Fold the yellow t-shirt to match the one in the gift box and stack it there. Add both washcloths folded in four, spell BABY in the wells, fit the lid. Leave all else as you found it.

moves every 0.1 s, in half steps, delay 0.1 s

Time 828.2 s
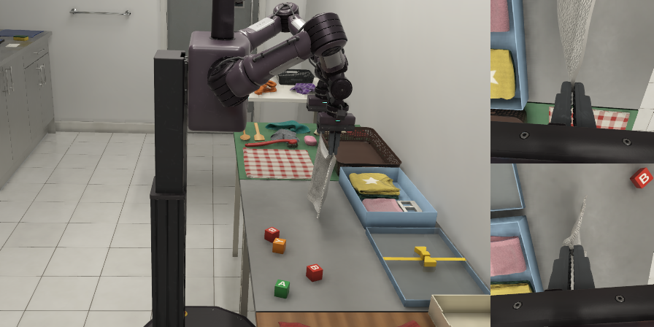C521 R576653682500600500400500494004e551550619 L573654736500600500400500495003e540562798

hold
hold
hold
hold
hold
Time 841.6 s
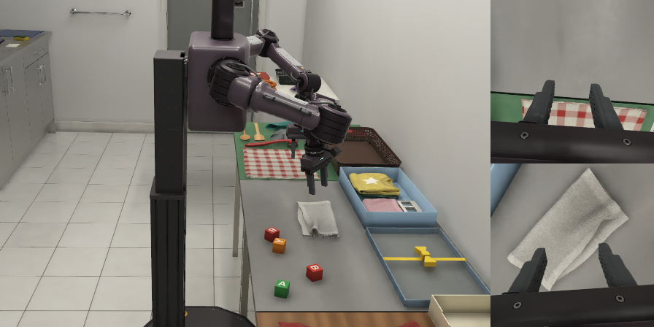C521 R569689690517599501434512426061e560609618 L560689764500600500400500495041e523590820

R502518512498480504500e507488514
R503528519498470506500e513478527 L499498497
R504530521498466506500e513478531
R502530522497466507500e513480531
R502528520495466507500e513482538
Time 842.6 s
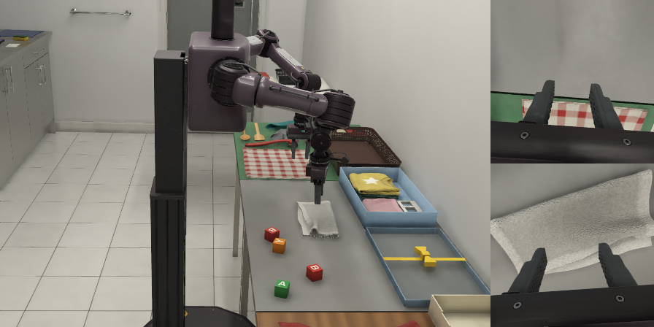C521 R572703700506600501479502402061e565603633 L561690765500600500400500495041e523591820

R499534508498480504500e496526520
R498536504500488504500
R499538502500490504500
R499534502501492503500
R497530501
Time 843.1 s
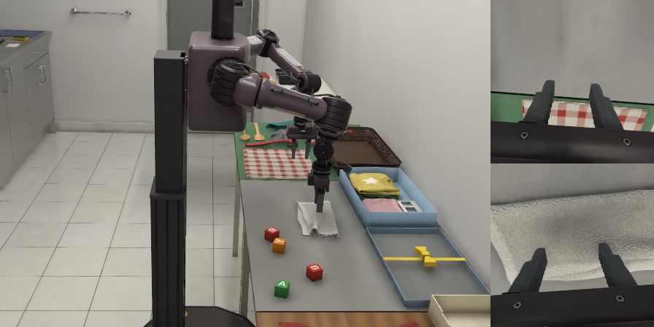C521 R573713703500600500497500400061e564609639 L561690764500600500400500495041e523590820

R498524499
R499522497
R499518497
R499510497
hold
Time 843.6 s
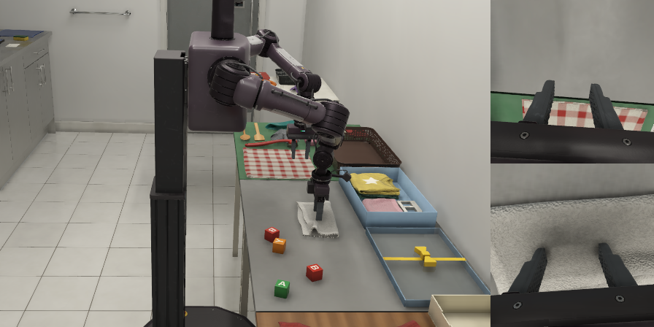C521 R573720704500600500499500400061e563613640 L561690765500600500400500495041e523590820

hold
hold
R497502497
R497504497
hold
R497504497
R497506497
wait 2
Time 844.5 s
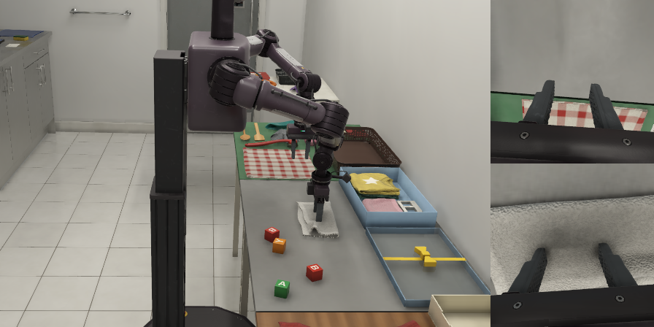C521 R573721704500600500499500400061e563613640 L561690765500600500400500495041e523590820

hold
R497506497
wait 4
R497506497500500500496
hold
R497506497500500500496
hold
R497506497500500500497
hold
hold
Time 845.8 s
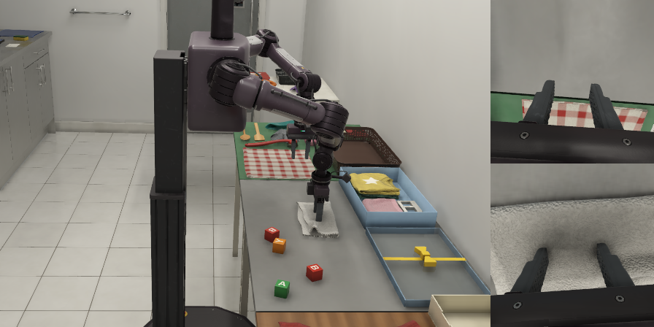C521 R573721704500600500499500400057e563613641 L561690764500600500400500495041e523590820

hold
R497506497500502500497
hold
hold
hold
R496506498500500500497
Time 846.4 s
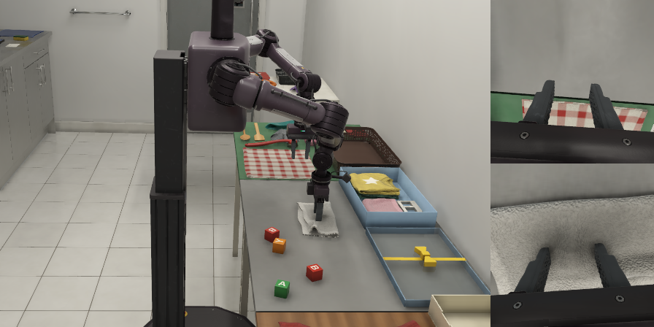C521 R573721704500600500499500400051e563613641 L561690764500600500400500495041e523590820

hold
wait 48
R497506497500500500496
hold
R497506497500500500496
hold
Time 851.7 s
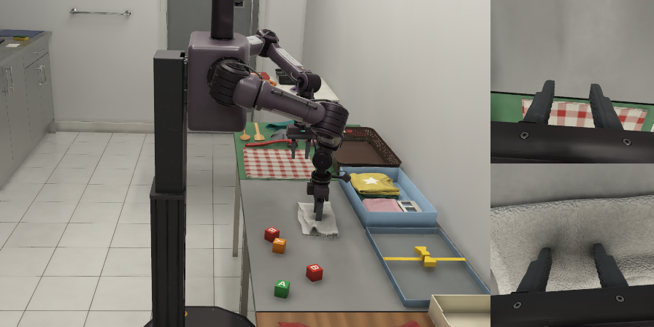C521 R573721704501600500499500400045e563613641 L561690765500600500400500495041e523590820

R497506497500500500497
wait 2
R497508497499500502509
hold
R497506497
R497506497500500500497
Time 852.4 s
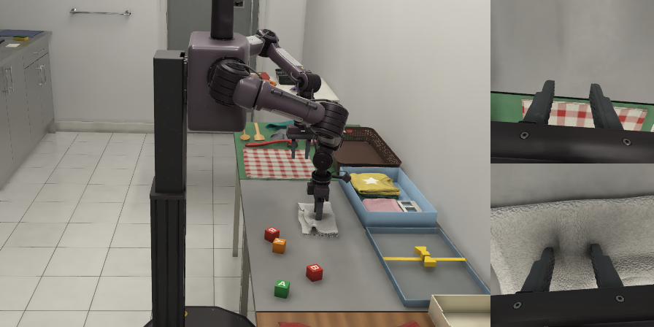C521 R573721704500600500499500400043e563613641 L561690764500600500400500495041e523590820

hold
hold
hold
hold
hold
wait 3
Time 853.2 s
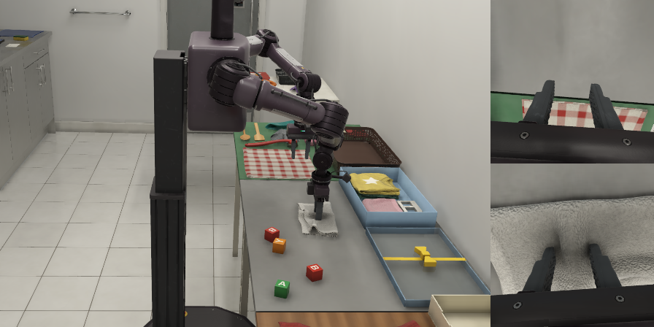C521 R573721704500600500499500400040e563613641 L561690764500600500400500495041e523590820

hold
R497506497500500500497
hold
R497508497500500500497
R497506497
hold
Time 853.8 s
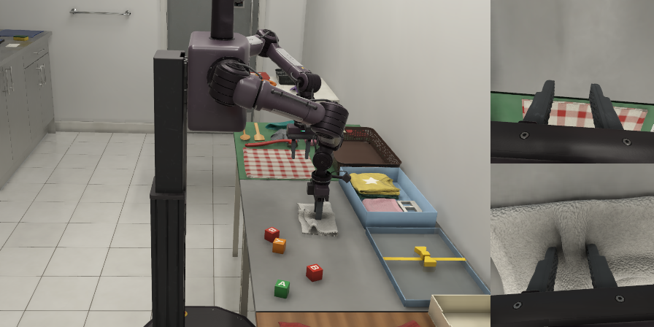C521 R573721704500600500499500400034e563613641 L561690764500600500400500495041e523590820

hold
R497508497500500500497
R497506497500500500496
hold
hold
R497508497500500500497
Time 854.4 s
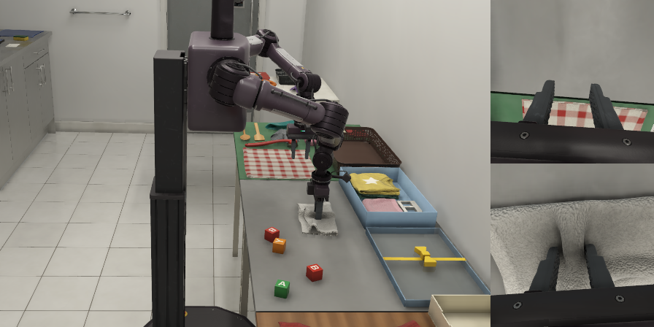C521 R573721704500600500499500400030e563613641 L561690765500600500400500495041e523590820

hold
R497506497
hold
R497506497500500500496
hold
hold
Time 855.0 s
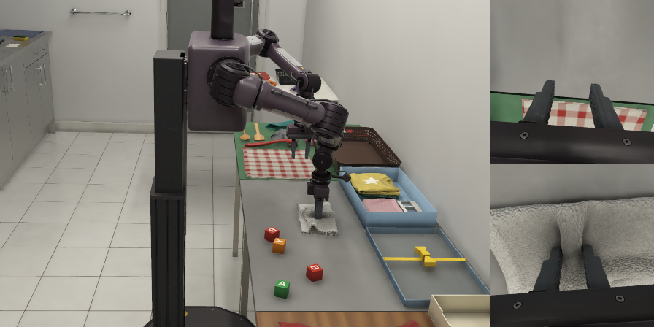C521 R573721704500600500499500400024e563613641 L561690764500600500400500495041e523590820

hold
R498508495500500500496
hold
R495506496
hold
R497506497499502502495
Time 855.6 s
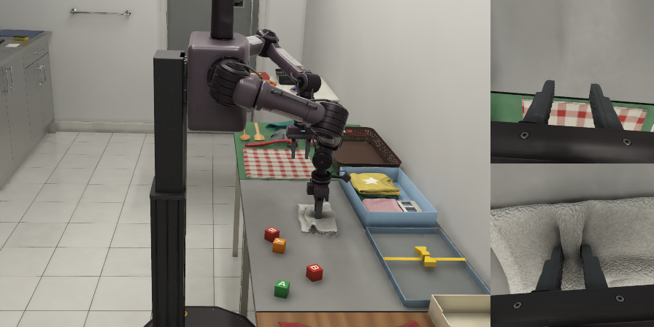C521 R573721704501600500499500400021e563613641 L561690765500600500400500495041e523590820

hold
R497508497500500500500
hold
R496506494500500500494
hold
hold
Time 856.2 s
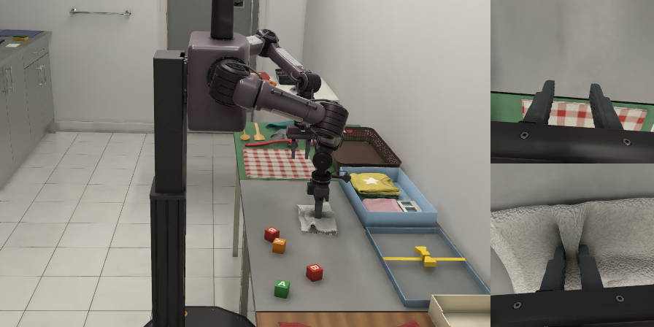C521 R573721704500600500499500400015e563613641 L561690765500600500400500495041e523590820

hold
R497508497500500500494
hold
R495506496500500500494
hold
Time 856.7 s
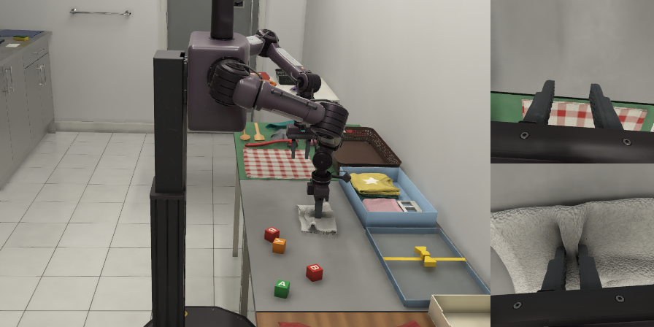C521 R573721704500600500499500400010e563613641 L561689764500600500400500495041e523590820

R497506497499500502495
R497506497499500502495
hold
hold
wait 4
R497486497
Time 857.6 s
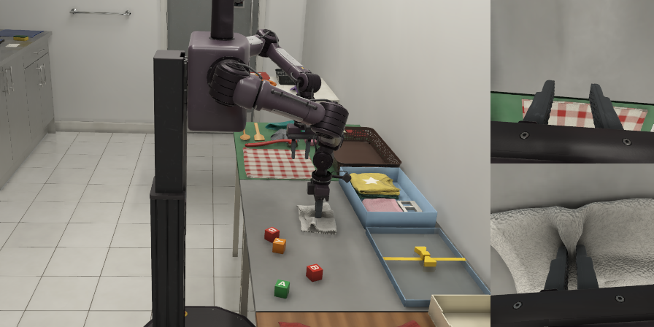C521 R573721704500600500499500400009e563613641 L561690764500600500400500495041e523590820

R495472496
R495464496
R497460497
R497458497503502499500
R496456498
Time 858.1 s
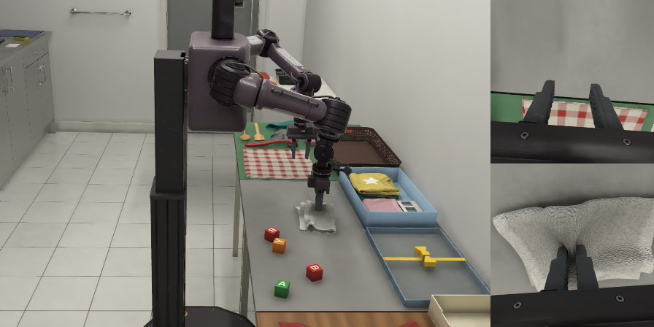C521 R573711703500600500498500400009e564608638 L561690765500600500400500495041e523590820

R499452497500504500500
R503450499499508502500
R502448501500508500500
R502446501500508500500
R503444499500510500500e505462498
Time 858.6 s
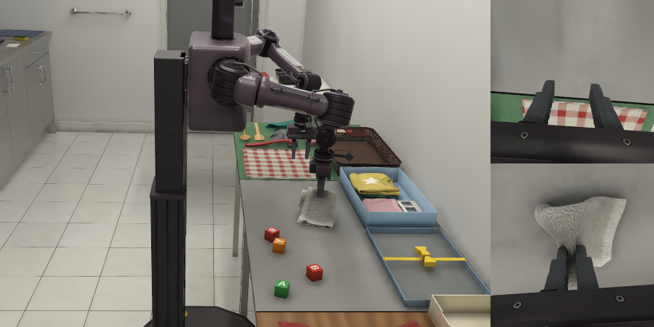C521 R573699704500600500493500400009e565603636 L561690765500600500400500495041e523590820

R503448499500512500500e506452502
R506458500501522498500e504460506
R512470503502532496500e502464505
R516476502502536496500e501474507
R516474504503536497500e502486501
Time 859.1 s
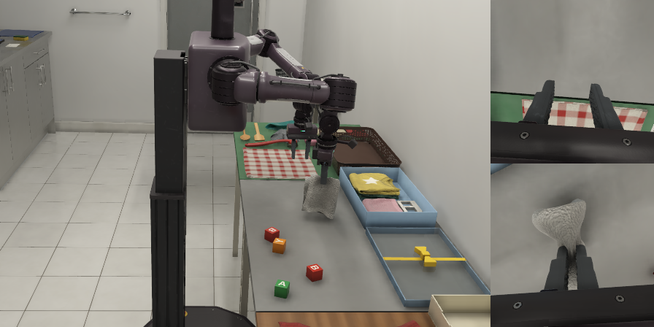C521 R576688704502600501473501404009e566593636 L561690765500600500400500495041e523590820

R514474503504538495500e502486501
R514474502502538494500e500476506 Le501504503
R516472502502538494500e500476506
R514476503502536496500e500486506
R516472504502536496500e499474513
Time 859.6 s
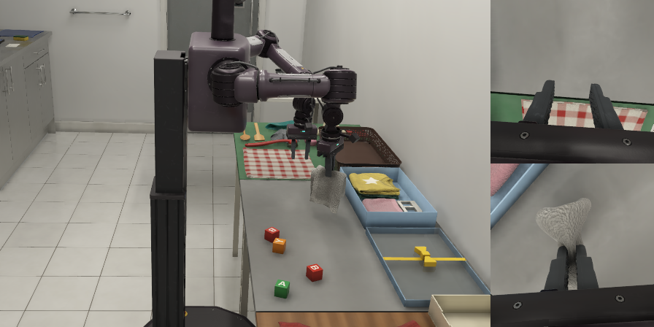C521 R581680706507600501439505421009e566586636 L561690765500600500400500495041e522591820

R516474504502538494500e498460516
R518482503504538495500e497468512
R523488503506536496500e499488508
R524490504507536494500
R526490504506538492500
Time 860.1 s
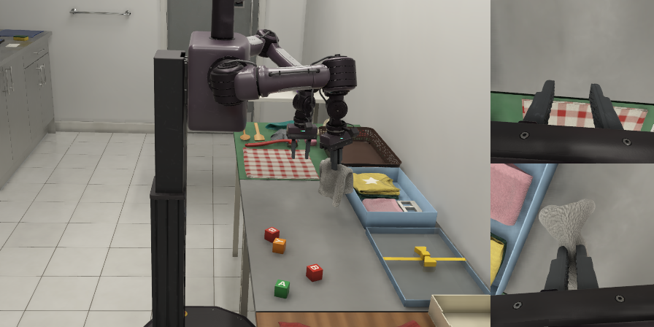C521 R586676707511599502418510443009e566580639 L561690765500600500400500495041e523590820

R524490504505538493500
R524490505507536494500
R524490504507536494500
R525488502505538493500
R524488504505538493500
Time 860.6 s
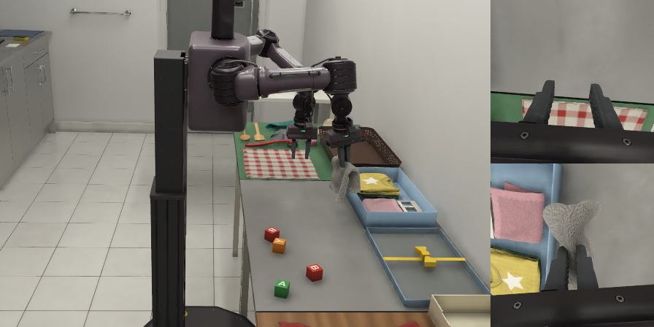C521 R594674709517598502405517475009e566581639 L561690765500600500400500495041e523591820

R522490505507534494500
R513494501504520495500
hold
R499498497
hold
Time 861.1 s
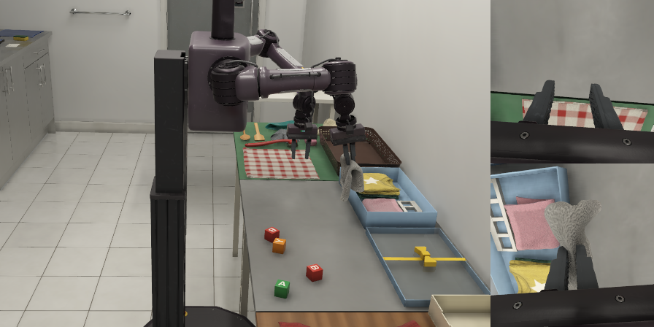C521 R598672710521598501402521495009e566582641 L561690765500600500400500495041e523591820

hold
hold
hold
hold
hold
